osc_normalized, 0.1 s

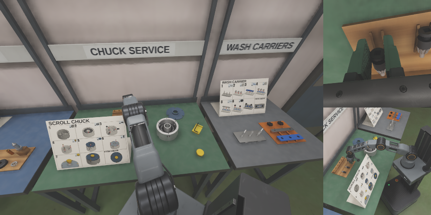R 533 -388 49, -1 -1 -100, 80 59 -1, 21. Base. Head -59 41. Camera -17 94 765, 39 -65 -65, -86 -51 0

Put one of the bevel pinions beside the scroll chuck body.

[-0.016, 0.002, 0.005, 0.000, 0.000, 0.000, 1.00, 0.000, 0.000, 0.000, 0.000, 0.000]
